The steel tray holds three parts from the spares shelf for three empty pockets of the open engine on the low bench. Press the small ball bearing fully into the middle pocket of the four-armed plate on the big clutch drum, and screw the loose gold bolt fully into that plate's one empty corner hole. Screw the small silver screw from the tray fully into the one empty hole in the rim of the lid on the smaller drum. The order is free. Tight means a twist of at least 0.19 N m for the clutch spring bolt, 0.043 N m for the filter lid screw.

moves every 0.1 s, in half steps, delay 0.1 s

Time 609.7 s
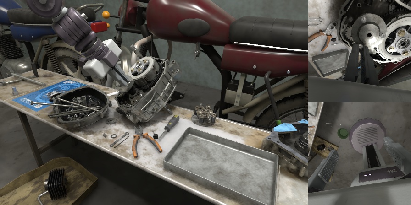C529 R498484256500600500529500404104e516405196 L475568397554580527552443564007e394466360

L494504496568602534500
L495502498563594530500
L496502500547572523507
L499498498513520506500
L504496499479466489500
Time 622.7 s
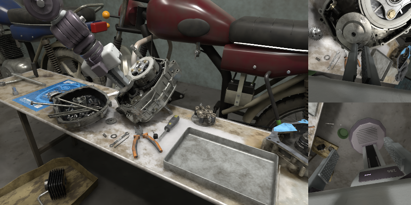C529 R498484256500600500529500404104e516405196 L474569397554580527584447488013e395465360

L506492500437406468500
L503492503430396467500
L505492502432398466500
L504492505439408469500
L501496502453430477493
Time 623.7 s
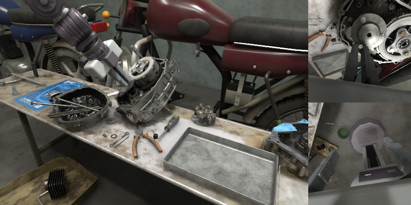C529 R498484256500600500529500404104e516405196 L475568397554580527551444565009e394466360

L492504497570604533500
L493502498563592530500
L495500498547568523504
L497498499513518506500
L502496499479468489500e493508498
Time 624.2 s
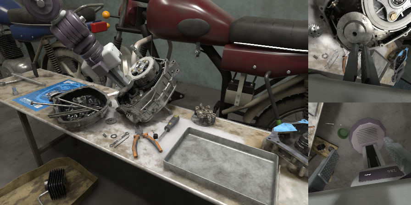C529 R498484256500600500529500404104e516405196 L474569397554580527584449483011e395465360

L504494499450426476500
L506492500437406468500
L504494500430396467500
L503492503430398467500
L503492503440410471500
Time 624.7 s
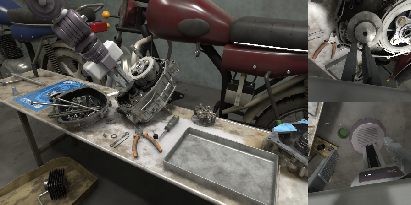C529 R498484256500600500529500404104e516405196 L475568397554580527555442560013e394466360

L501494502455432478493
L499498498487480494500
L499500496521532511500
L496502495550574524500
L495504493565596531500
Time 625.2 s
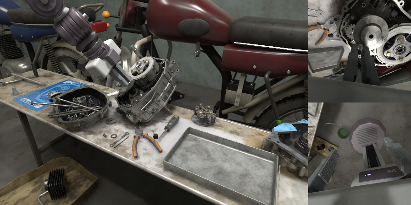C529 R498484256500600500529500404104e516405196 L475568398553580527537449577009e394467360

L494504496570604533500
L492504497571604535500e503502501
L493502498561590531500
L496502500547568523510
L497498499513518506504
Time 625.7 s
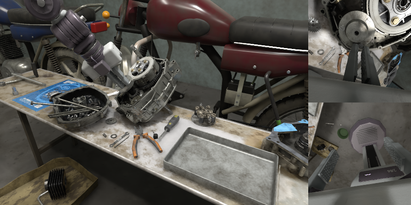C529 R498484256500600500529500404104e516405196 L474569397554580527584446492010e395466360

L501496497479468489500
L504492499450426476500
L506492500435406469500
L507492502429396465500
L505494502432396466500
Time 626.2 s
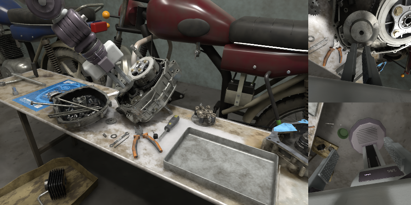C529 R498484256500600500529500404104e516405196 L475568397554580527569440541013e395466360

L501494502439408469500
L501494502453432477493
L500496500487482494500
L499500496521532511500
L498502494550574524500e498506501
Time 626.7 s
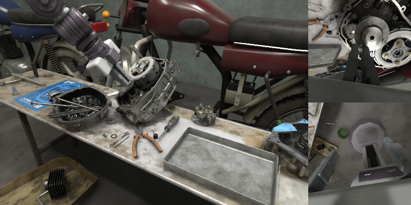C529 R498484256500600500529500404104e516405196 L475567398554580527526454585009e394466360

L495502493565594531500
L493504494570604533500
L492504497570602533497
L493502498561592531497
L496502500547568523505
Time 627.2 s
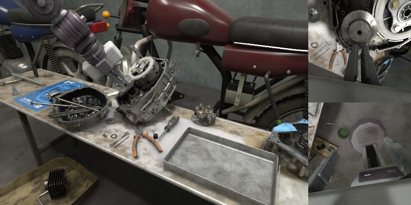C529 R498484256500600500529500404104e516405196 L474569397554580527581442508008e394466360

L497498499513518506500
L501496497479468489500
L504492499450426476500
L506492500435406469500
L505492502430398467500
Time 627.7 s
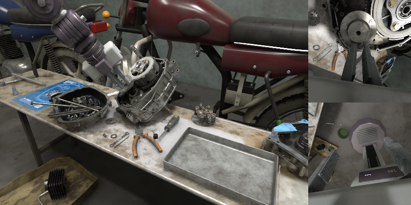C529 R498484256500600500529500404104e516405196 L474568397554580527577440522013e395466360

L503494503430396467500
L503494501440410471500
L501494502455430476493
L500496500489480493500
L499500496521532511500
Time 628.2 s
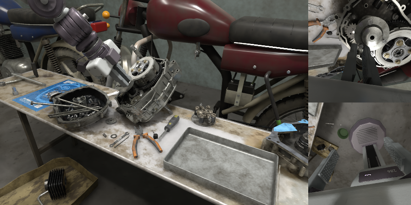C529 R498484256500600500529500404104e516405196 L475567398554580527521456587011e394466360

L497502493550576524500e505504502
L497502493563594530500e500502500
L495504493570604533497
L493504494570602533500
L494504496563592530500
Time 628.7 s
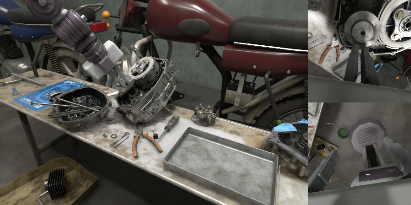C529 R498484256500600500529500404104e516405196 L475568397554580527575440528007e394466360

L495502498548572525500
L497500499529544515500
L499500498513518506500
hold
hold
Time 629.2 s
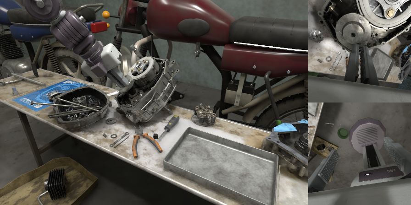C529 R498484256500600500529500404104e516405196 L474569397554580527584451476007e395465360

L501498497482476492507
L503496497464450484500
L506494498445420474500
L504496500435404469500
L505496502429394465500
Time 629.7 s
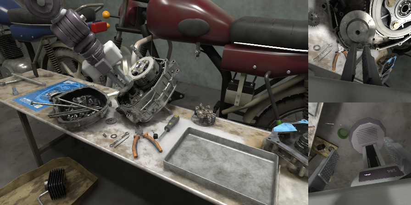C529 R498484256500600500529500404104e516405196 L474568397554580527578440521013e395465360

L505496502430396467500e498514501
L505496502437410470500
L503496503453432477493
L498498501487480494500
L497500497521530511500
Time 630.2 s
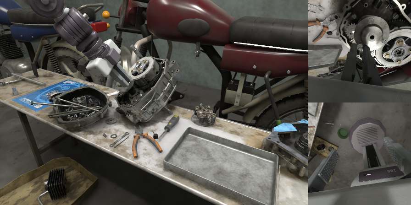C529 R498484256500600500529500404104e516405196 L476568398554580527522456587011e394467360

L496500495550572524500
L496500495564594529500
L494502496570604533500
L493502498570604533500
L491502499563590530500
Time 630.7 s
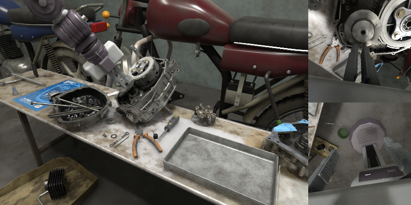C529 R498484256500600500529500404104e516405196 L475569397554580527575440528009e395466360

L494500500547568523504
L496498500513518506500
L500494500479468491500
L503494497450428476500e493510498
L506492500437406468500
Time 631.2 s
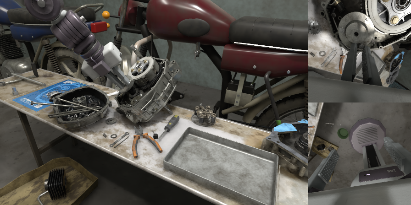C529 R498484256500600500529500404104e516405196 L474569397554580527583444503013e395465360

L504492500432396466500
L505494502432398466500
L503494503440412471500
L501494504453432477493
L499496498487482494500
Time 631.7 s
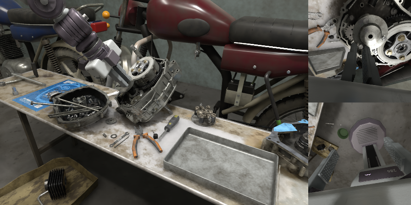C529 R498484256500600500529500404104e516405196 L475568398554580527530452583013e394467360

L498500494521530509500
L497502493550572524500
L495504493563594532500
L493504494571604535497
L493504494570604533497
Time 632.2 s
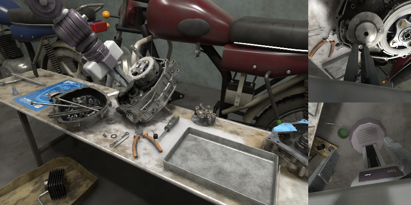C529 R498484256500600500529500404104e516405196 L475568397554580527565440548008e395466360

L494502496560590529497e503502501
L495500498545566522505
L499498498513518506500
L501496497479470491500
L504494499450428476500
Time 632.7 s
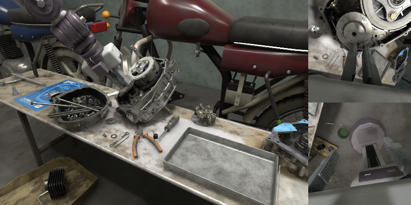C529 R498484256500600500529500404104e516405196 L474569397554580527584447490013e395466360

L504492500437406468500
L503492503430396467500
L503492503432396466500
L503494503440410471500
L503496501455434478493
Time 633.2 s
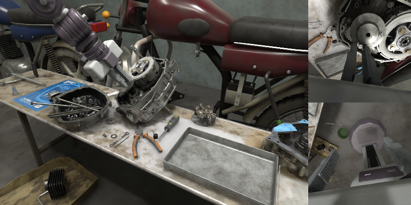C529 R498484256500600500529500404104e516405196 L475568398554580527541447574013e395466360

L500496500489482493500
L499500496521532509500e496506500
L495502493550572524500
L495502493563594532500
L493502494571604535497
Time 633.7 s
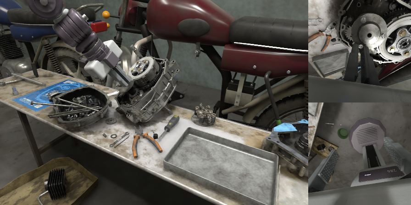C529 R498484256500600500529500404104e516405196 L475568397554580527551443564008e394467360

L492502497568602534500
L493502498560590529500
L496500500546566521506
L497496499513518506500
L502494499479468491500
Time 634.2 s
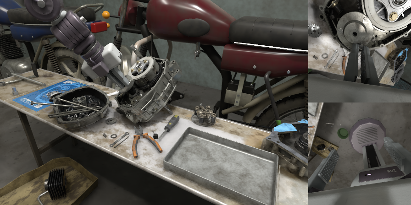C529 R498484256500600500529500404104e516405196 L474569397554580527584449484010e395466360

L504494499450428476500
L506494498437406468500
L504494500432396466500
L505492502432398466500
L503494503439410469500e493510498
